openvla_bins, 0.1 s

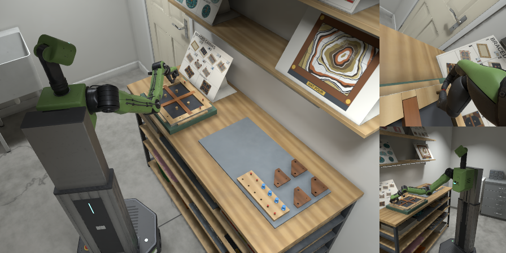R -95 -293 2075, 36 66 66, 27 -75 60, 0, tips 18 37 106, 19 54 108, 6 45 63, -10 43 56. Base. Camera 1294, -6 -72 -70

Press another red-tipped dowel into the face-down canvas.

128 130 129 128 128 128 0 128 128 128 128 128 128 128 128 128 128 128 128 128 128 128
